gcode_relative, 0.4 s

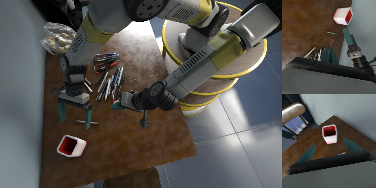R 329 -807 900, 61 -34 -71, -49 -87 0, 110. L 313 -614 928, -26 -66 -70, -20 -67 71, 7. Camera 530 -534 1518, -39 6 -92, 23 97 -3

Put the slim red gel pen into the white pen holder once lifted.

T1 G91 G1 X5.2 Y-6.8 Z-6.3 A-0.3 B-0.7 C-2.4 S110.0
T2 G91 G1 X0.1 Y0.0 Z0.0 A0.0 B0.0 C0.0 S0.3
